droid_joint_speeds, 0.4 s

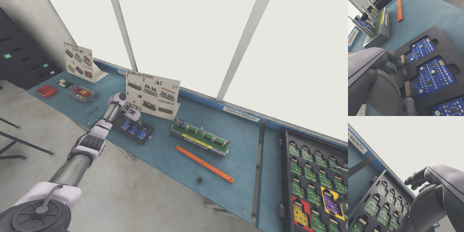R joints 24 34 110 24 -77 0, 593 -448 250, 30 -21 -93, 95 12 28, 96, tips 15 -12 123, 26 105 124, 5 106 125, -16 106 122, -40 102 103. L joints 29 42 57 74 -97 -94, 469 520 15, 0 -2 -100, -25 97 -2, 23, tips 16 -20 108, 23 -73 109, 5 -44 74, -11 -40 66, -27 -38 59. Torso joints 490. Base. Camera 222 39 744, 51 32 -80, 53 -85 0

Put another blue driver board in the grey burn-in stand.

[0.00, 0.00, 0.00, 0.00, 0.00, 0.00, 0.00, 0.000, 0.000, 0.000, 0.000, 0.000, 0.000, 0.000, 0.000, 0.000, 0.000, 0.000, 0.000, 0.000, 0.000, 0.000, 0.00, 0.00, 0.00, 0.00, 0.00, 0.00, 0.81, -0.001, -0.011, 0.002, -0.003, 0.013, 0.002, 0.000, 0.000, 0.000, 0.000, 0.000, 0.000, 0.000, 0.000, 0.000, 0.000, 0.000, 0.000, 0.000]
